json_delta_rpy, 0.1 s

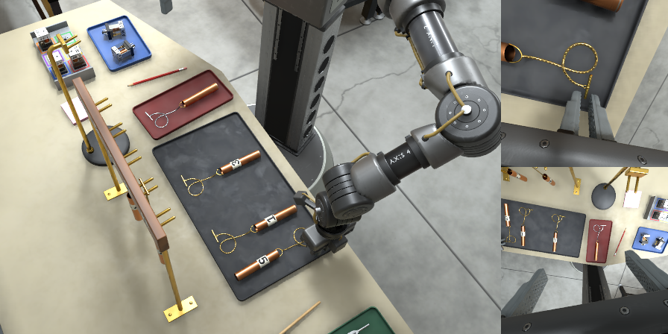R 456 -34 486, 0 0 -100, 0 -100 0, 110. L 463 438 16, 0 0 -100, -93 36 0, 13. Base. Camera 937 528 1080, -44 -28 -85, -59 81 4

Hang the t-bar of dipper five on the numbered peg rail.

{"left": {"position": {"x": 0.4, "y": 0.5, "z": 0.3}, "rotation": {"roll": 0.0, "pitch": 0.0, "yaw": 0.3}, "grip": 0.00}}
